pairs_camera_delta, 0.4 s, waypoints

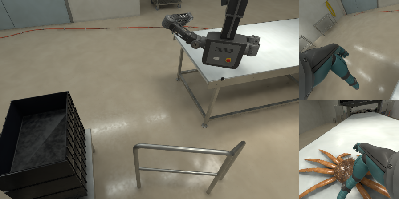R 1019 -764 2487, -11 9 99, 98 -13 12, 96, tips 15 -36 106, 21 130 107, 4 130 108, -13 130 104. L 324 -764 2203, 6 64 77, 98 13 -18, 96, tips 15 12 123, 21 -106 124, 4 -106 125, -13 -107 122. Base. Camera 2171, 0 -70 -71

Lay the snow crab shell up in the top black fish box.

R: position x=-5 y=+17 z=+44 rotation rx=+0.5 ry=+0.4 rz=-0.3 thumb thumb_x=+0 thumb_y=+0 thumb_z=+0 index index_x=+0 index_y=+0 index_z=+0 middle middle_x=+0 middle_y=+0 middle_z=-1 ring ring_x=+0 ring_y=+0 ring_z=+0 | L: position x=+0 y=+0 z=+0 rotation rx=+0.0 ry=+0.1 rz=+0.0 | base forward=+0 left=+0 turn_left=+0.0
